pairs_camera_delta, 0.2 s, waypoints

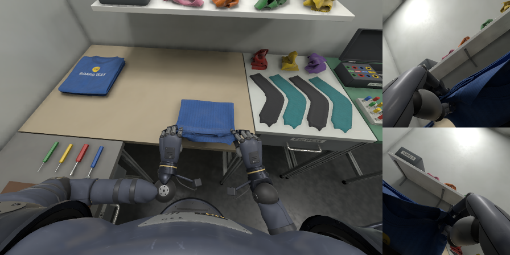R 166 29 571, -21 -50 84, -10 -84 -53, 0, tips 21 47 120, 21 63 129, 2 48 126, -13 47 122, -27 49 109. L -47 12 582, 10 -52 85, -5 85 53, 3, tips 15 -33 126, 21 -52 126, 1 -50 127, -13 -48 122, -28 -49 109. Base. Head 3 57. Camera 600, 0 -54 -84

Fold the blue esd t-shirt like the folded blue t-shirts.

R: position x=+2 y=-33 z=-8 rotation rx=-3.0 ry=+0.4 rz=-0.3 thumb thumb_x=-1 thumb_y=+22 thumb_z=-13 index index_x=-2 index_y=-32 index_z=-13 middle middle_x=+3 middle_y=-11 middle_z=-7 ring ring_x=+0 ring_y=+0 ring_z=+0 little little_x=+0 little_y=+0 little_z=+0 | L: position x=+2 y=-34 z=-8 rotation rx=-3.5 ry=-0.4 rz=+0.3 grip=-3 thumb thumb_x=+5 thumb_y=-41 thumb_z=-20 index index_x=-3 index_y=+23 index_z=-10 middle middle_x=+4 middle_y=+13 middle_z=-7 ring ring_x=+0 ring_y=+1 ring_z=-1 little little_x=+0 little_y=+0 little_z=+0 | base forward=+0 left=+0 turn_left=+0.0
